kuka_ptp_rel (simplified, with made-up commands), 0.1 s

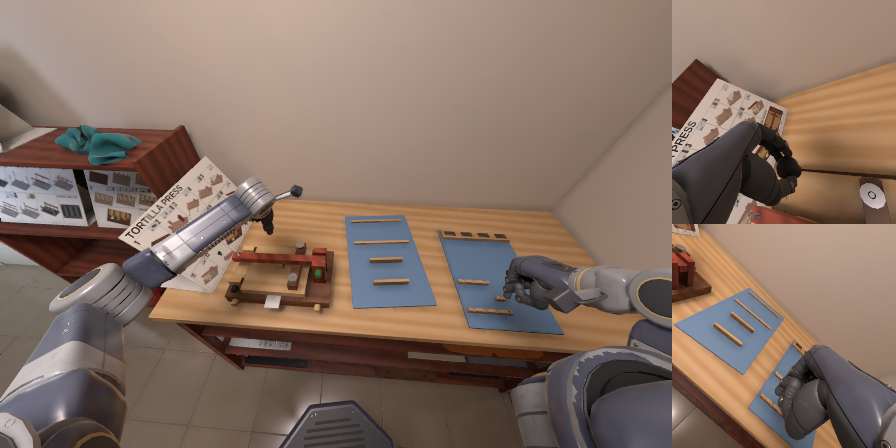R joints 106 42 -52 129 65 -105 -7, 304 -391 261, -1 0 -100, 100 1 -1, 0, tips 21 44 80, 17 48 124, 6 44 75, -10 40 66, -22 38 59. L joints 28 69 -77 78 32 -82 68, 627 164 185, 1 0 -100, -92 -38 -1, 24, tips 14 -28 124, 24 -67 125, 6 -68 125, -10 -43 56, -22 -42 51. Torso joints 689. Base. Camera 114 -8 702, 70 -6 -72, -9 -100 0

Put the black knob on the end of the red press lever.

L: PTP_REL {A1 4.42, A2 -1.08, A3 -0.18, A4 4.02, A5 -0.24, A6 -0.82, A7 -1.04}
L: GRIP(9.2)
